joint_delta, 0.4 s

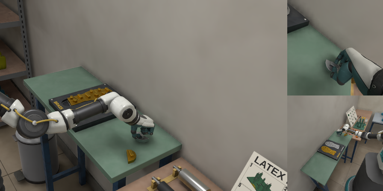R joints 26 43 65 40 -56 -4, 528 -591 21, 6 -1 -100, 97 -24 7, 2, tips 18 33 107, 18 57 108, 6 43 68, -10 40 60, -21 41 54. Torso joints 458. Base. Camera -339 -1183 829, 71 49 -50, 60 -80 7

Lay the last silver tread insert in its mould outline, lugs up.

R467527596498452566498t500505498i501493496m500500496r500501496l500500497 B500500500
